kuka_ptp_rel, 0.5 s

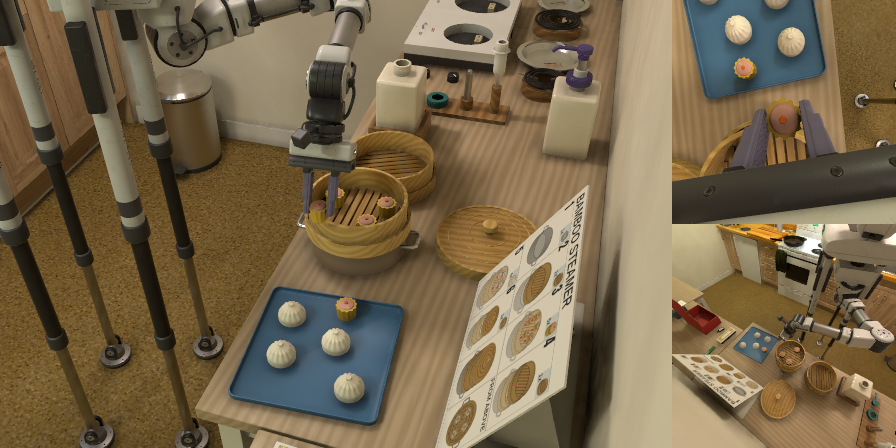R joints -21 98 90 124 82 59 3, 514 -355 170, -12 -42 -90, -96 27 0, 31. Torso joints 667. Base. Camera 537 -1369 972, 0 77 -64, 100 -3 -3

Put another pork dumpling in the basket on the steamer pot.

PTP_REL {A1 -8.10, A2 -2.20, A3 -0.84, A4 0.21, A5 -4.65, A6 3.34, A7 14.59}
GRIP(30.3)
